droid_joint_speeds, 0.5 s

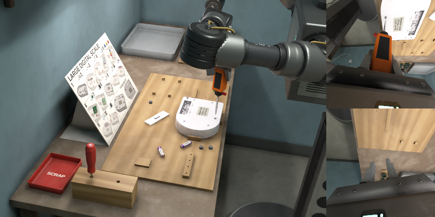R joints 120 35 -124 127 -71 8 -114, 443 -290 200, 4 -13 -99, 94 33 0, 30. L joints 103 30 -94 132 -54 14 86, 356 53 244, -19 -46 -87, 93 -38 0, 42. Torso joints 787. Base. Camera 311 1420 936, 16 -83 -53, -98 -21 5

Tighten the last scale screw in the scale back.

[0.00, -0.01, 0.00, 0.01, 0.00, 0.00, 0.01, 0.73, 0.04, -0.46, -0.09, -0.87, -0.03, 0.36, -0.49, 0.71, 0.001, 0.000, 0.000, 0.000]
